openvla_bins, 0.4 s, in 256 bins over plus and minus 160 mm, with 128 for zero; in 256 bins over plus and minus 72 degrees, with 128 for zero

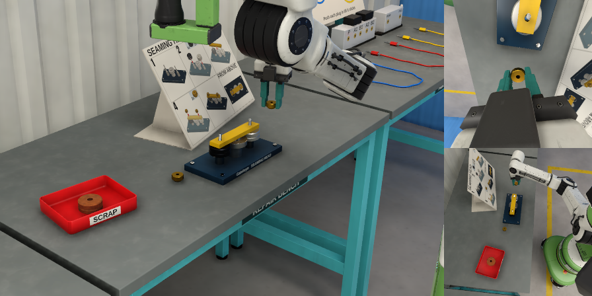R 137 -126 1847, -1 90 44, -94 -16 30, 29. Base. Camera 797, 1 -90 -43

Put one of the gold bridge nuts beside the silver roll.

96 134 87 128 62 96 53 128 128 128
